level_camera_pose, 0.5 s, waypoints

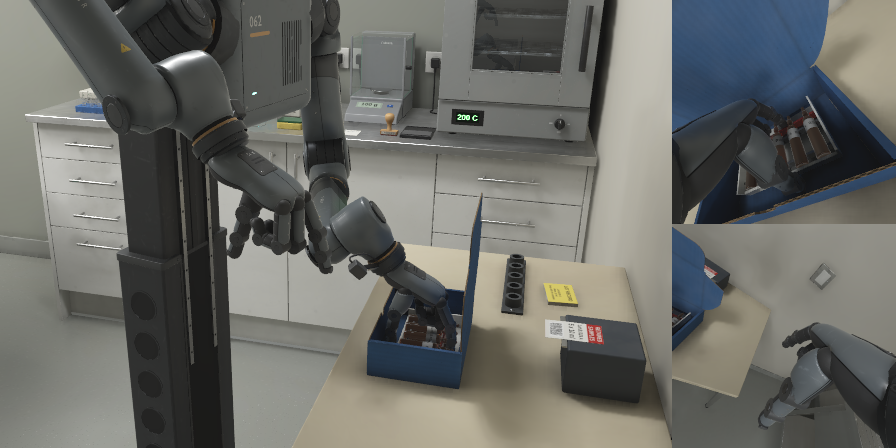R -65 333 787, 0 100 0, 90 0 -44, 71, tips 17 -13 122, 29 105 124, 6 44 75, -13 40 67. L 149 593 1061, 2 100 0, -99 2 13, 55, tips 16 2 124, 28 -95 125, 6 -44 71, -13 -41 63. Base. Camera 613, 0 35 94, 100 -1 0
R484583447500600500590500456071t500500500i500500500m500500500r500500500 L537648515502600500401502513055t500500500i500500500m500500500r500500500 B500500500

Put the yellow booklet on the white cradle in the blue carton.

R484583447500600500590500456070 L537644515i499500500m500500504r500501503
